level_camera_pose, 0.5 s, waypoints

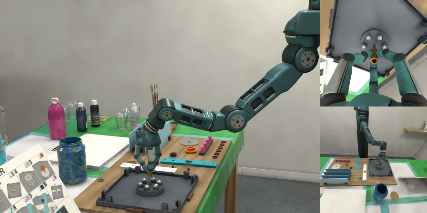R -59 635 1517, 0 100 0, 95 0 -32, 12, tips 0 -13 152, 14 8 152, -12 7 152. Base. Camera 753, -1 25 97, 100 3 0
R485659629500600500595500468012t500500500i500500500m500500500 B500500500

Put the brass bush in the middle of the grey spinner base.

R485662629499600500595501468000t500509496i487492493m513494493
